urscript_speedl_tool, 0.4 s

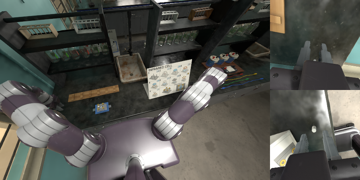R 546 721 432, 0 100 0, 16 0 -99, 36. L -585 673 265, 1 100 -1, 26 -1 -97, 24. Base. Camera 786, 0 84 54, 100 0 0

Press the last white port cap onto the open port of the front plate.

speedl(in_tool([0.001, -0.005, 0.035, 0.00, 0.00, 0.00]), a=5) # right
rq_move(156) # right
speedl(in_tool([-0.001, 0.000, 0.000, 0.00, 0.00, 0.00]), a=5) # left
rq_move(190) # left
set_base([0.000, 0.000, 0.000])
